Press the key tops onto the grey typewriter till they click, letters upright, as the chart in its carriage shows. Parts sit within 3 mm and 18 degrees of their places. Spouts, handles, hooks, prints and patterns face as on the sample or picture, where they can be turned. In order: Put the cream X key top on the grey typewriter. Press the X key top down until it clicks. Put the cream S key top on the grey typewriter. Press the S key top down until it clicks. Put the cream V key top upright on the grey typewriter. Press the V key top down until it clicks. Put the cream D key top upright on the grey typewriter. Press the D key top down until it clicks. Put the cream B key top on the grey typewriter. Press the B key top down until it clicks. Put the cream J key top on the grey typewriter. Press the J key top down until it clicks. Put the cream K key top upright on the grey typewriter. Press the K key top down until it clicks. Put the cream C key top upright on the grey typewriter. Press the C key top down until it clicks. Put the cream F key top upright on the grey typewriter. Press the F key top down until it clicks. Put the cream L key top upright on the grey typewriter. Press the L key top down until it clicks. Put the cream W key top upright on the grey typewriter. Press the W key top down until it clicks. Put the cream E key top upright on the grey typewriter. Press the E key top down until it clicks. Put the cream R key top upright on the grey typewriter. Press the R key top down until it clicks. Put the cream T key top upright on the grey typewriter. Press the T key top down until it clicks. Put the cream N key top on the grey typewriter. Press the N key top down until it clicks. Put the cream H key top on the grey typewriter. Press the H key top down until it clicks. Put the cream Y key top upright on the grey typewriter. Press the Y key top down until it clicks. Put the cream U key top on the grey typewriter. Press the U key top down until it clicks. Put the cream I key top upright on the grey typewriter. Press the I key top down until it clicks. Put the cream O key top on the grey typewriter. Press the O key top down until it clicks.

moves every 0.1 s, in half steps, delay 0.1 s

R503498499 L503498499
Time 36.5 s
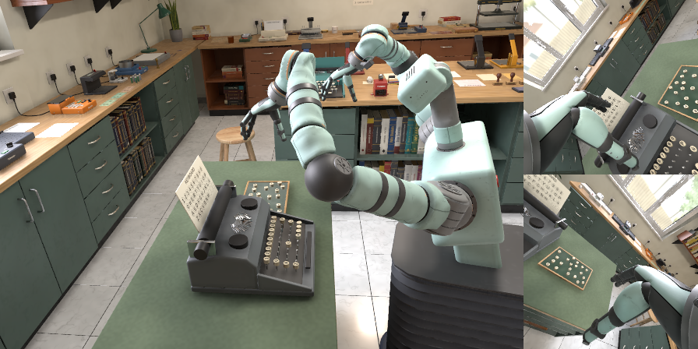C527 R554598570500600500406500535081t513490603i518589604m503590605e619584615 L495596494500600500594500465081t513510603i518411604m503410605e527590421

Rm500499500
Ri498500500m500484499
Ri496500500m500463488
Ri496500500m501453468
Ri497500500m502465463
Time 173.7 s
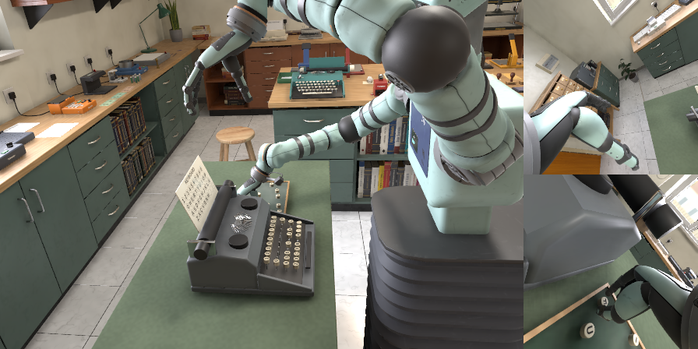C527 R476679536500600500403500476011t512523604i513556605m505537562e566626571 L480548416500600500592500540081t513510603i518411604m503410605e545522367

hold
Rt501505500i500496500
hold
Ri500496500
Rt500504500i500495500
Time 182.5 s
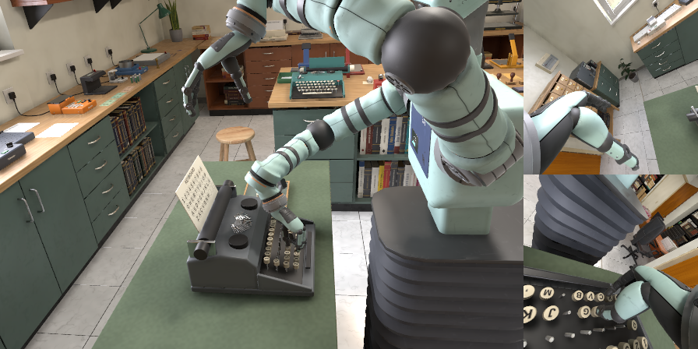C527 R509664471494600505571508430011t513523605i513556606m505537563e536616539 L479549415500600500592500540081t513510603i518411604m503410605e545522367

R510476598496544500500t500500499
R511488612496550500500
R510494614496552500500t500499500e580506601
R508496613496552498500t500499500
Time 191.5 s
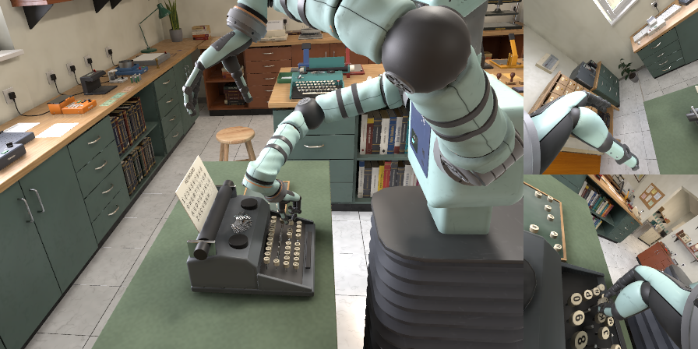C527 R509664498500600500583500555004t512527605i513549606m506537556e529600541 L480548416500600500592500540081t513510603i518411604m503410605e545522367

R504510502t502508498
hold
R502500501
hold
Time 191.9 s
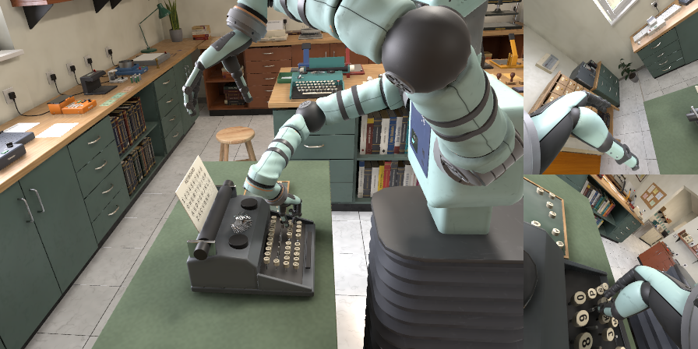C527 R509666499500600499583500556004t513527605i513549606m506537556e529602541 L480548416500600500592500540081t513510603i518411604m503410605e545522367

hold
hold
Rt500504499i500497499
Rt500501500i500501500
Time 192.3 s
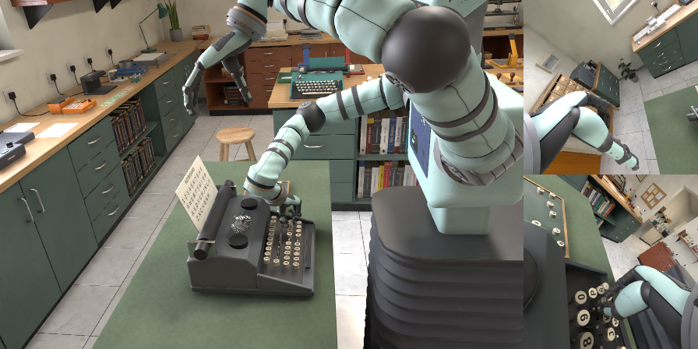C527 R509666499500600499583500556004t513527605i513549606m506537556e529602541 L480548416500600500592500540081t513510603i518411604m503410605e545522367

Rt500499500
Rt500498500i500501500
Rt500498500i500502500
Rt500497500i499503500
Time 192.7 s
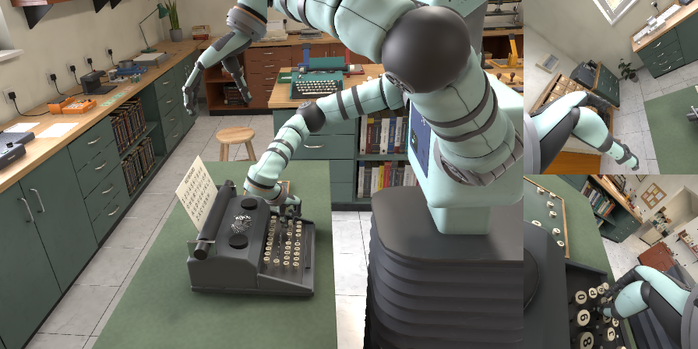C527 R509666499500600499583500556007t513525605i513551606m506537556e529602541 L480548416500600500592500540081t513510603i518411604m503410605e545522367

Rt500496500i499506500m500500502
Rt500498499i500504499m500501503
Rt500500499m500501503
Ri500501500m500500502
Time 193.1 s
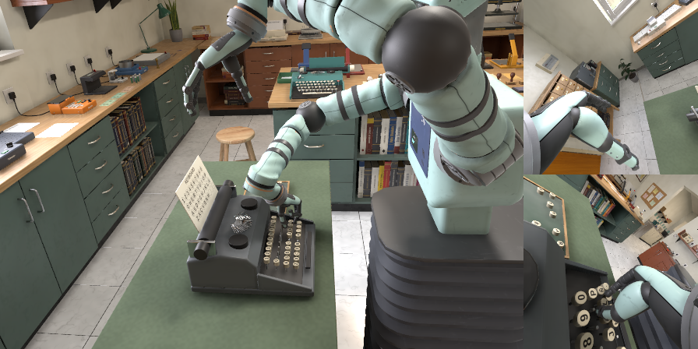C527 R509666499500600499583500556012t513522605i513555606m506537558e529602541 L480548416500600500592500540081t513510603i518411604m503410605e545522367

R506490501m500500502
R510476503499500502500
R515474506497500505500m500500502
R524488506495500509500
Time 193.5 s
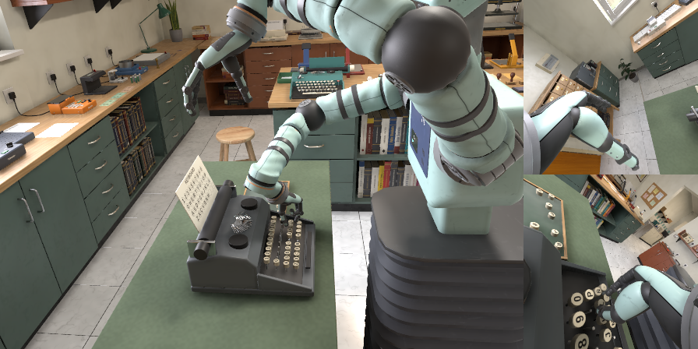C527 R510664499499600499583502556012t513522604i513556606m506537560e529599543 L480548416500600500592500540081t513510603i518411604m503410605e545522367

R524498506494500508500
R513498505m500499501
hold
hold
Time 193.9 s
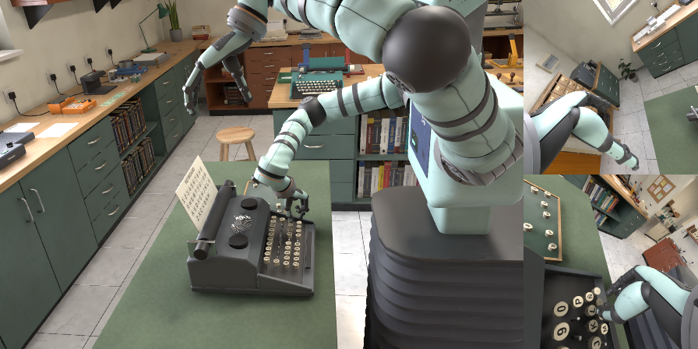C527 R514663500494600496583507556012t513522604i513556606m506537562e531600547 L480548416500600500592500540081t513510603i518411604m503410605e545522367

R503498499
hold
hold
R502490501501510503500t499501500i500497499
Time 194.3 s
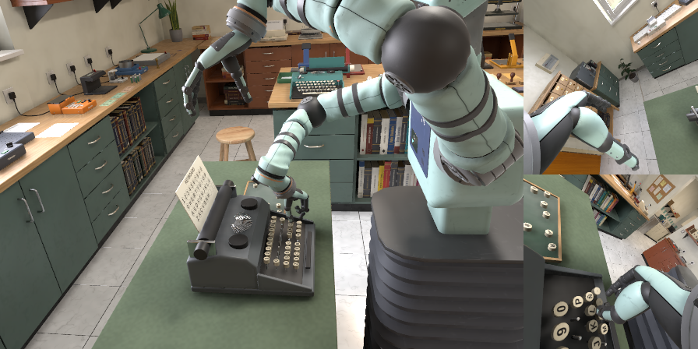C527 R514663500494600496583507556011t513522604i513556606m506536562e531600547 L480548416500600500592500540081t513510603i518411604m503410605e545522367

R500484500503524504500t500505499i501493498m500500498
R496486498502542505500t500501500i500498500m499500500
R493490496500558509500t500503499i500497499m500500499
R490492497500568513500t500503500i500497500m500500498
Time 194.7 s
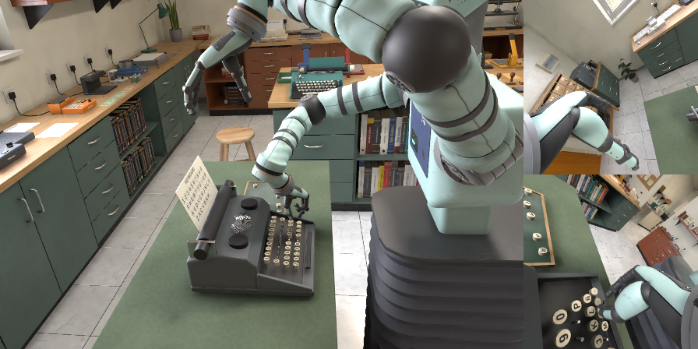C527 R513661499490599499593510534007t513525604i513553605m505536561e531599550 L480548416500600500592500540081t513510603i518411604m503410605e545522367

R491494495499572515500t500499501i500502501m500500501
R493496496495564513500
R494498499496552512500
R496506498497534510500
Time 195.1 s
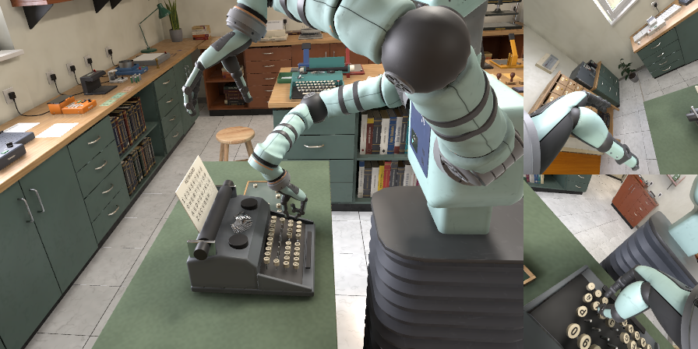C527 R510660498481598505597520485008t513525605i513554606m505536562e535600556 L480548416500600500592500540081t513510603i518411604m503410605e545522367

R499514497497518505500
R501510498497508501500
R502502501
hold
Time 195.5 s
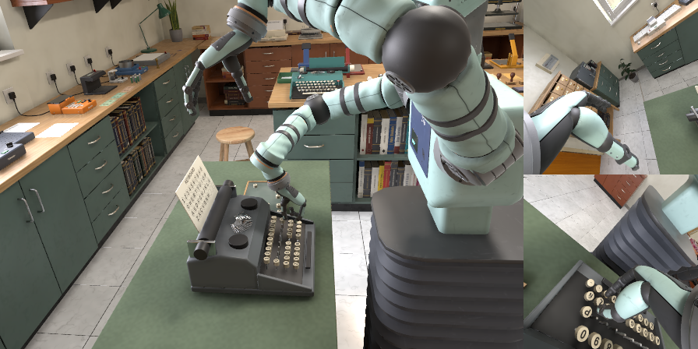C527 R509663498479597506593522472008t513524605i513554606m505536562e536602557 L480548416500600500592500540081t513510603i518411604m503410605e545522367

hold
R503508499
R503518499
R502518501
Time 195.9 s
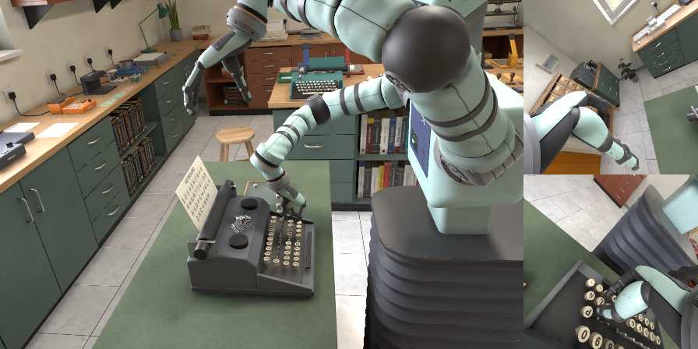C527 R510664498479598506593522472008t513524605i513554606m505536562e537603557 L480548416500600500592500540081t513510603i518411604m503410605e545522367

R502514501
hold
R502500501
hold
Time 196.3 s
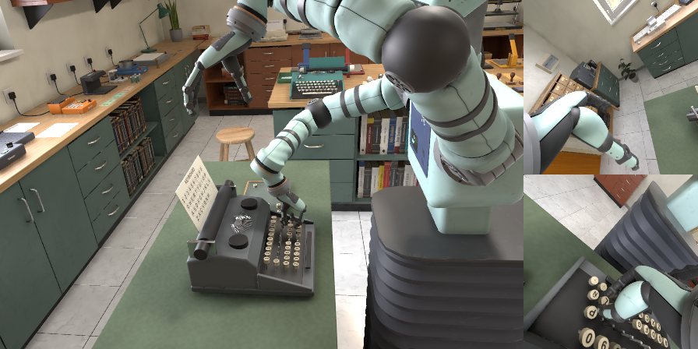C527 R510667498479598506593522472008t513524605i513554606m505536562e537605556 L480548416500600500592500540081t513510603i518411604m503410605e545522367

hold
Rt500504500i500496500
Rt500506500i500494500
Rt500506500i500493500
Rt500502499i500497499
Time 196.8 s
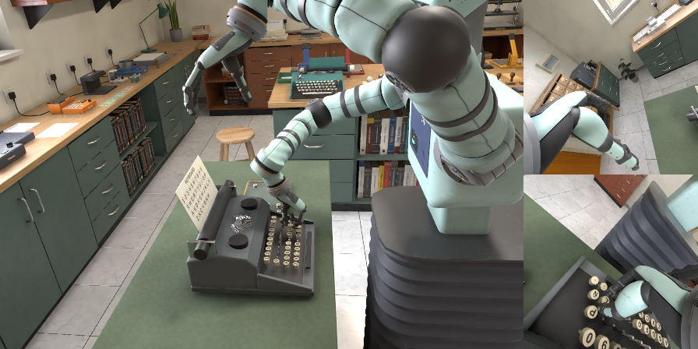C527 R510667498479598506593522472004t513527605i513551606m505536562e537605556 L480548416500600500592500540081t513510603i518411604m503410605e545522367

Rt500506497i501493497m500500498
Rm500500497
R502498501502498501500t500508498i501493498
R502498501502490501500t501507499m500500497
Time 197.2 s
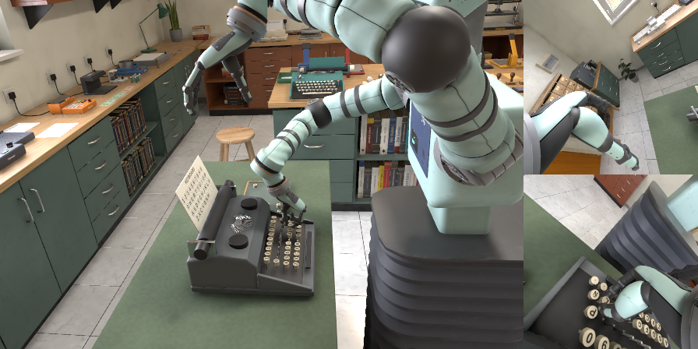C527 R509667498478597506594522473004t512527604i513550605m505536560e537605556 L480548416500600500592500540081t513510603i518411604m503410605e545522367

R502496501500482500500
R502496501500476500500
R504498502500476500500m500500498
R504498502500478500500
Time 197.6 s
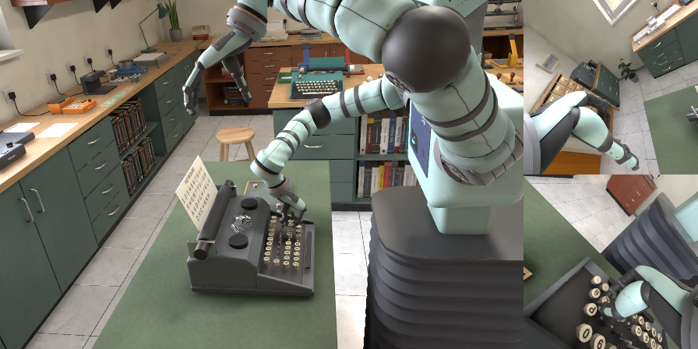C527 R510667498478597504596522486004t513527605i513551606m505537558e536605555 L480548416500600500592500540081t513510603i518411604m503410605e545522367

R502496501500476500500
R502496501499476502500
R502498501499478502500
R502498501500486500500
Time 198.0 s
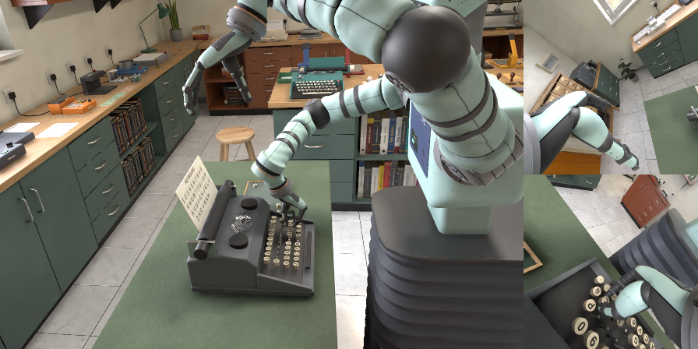C527 R510667498477597499597523505004t513527605i513550606m505537557e535604553 L480548416500600500592500540081t513510603i518411604m503410605e545522367

hold
hold
Rt501505499i501495499
Rt500502500i500498500
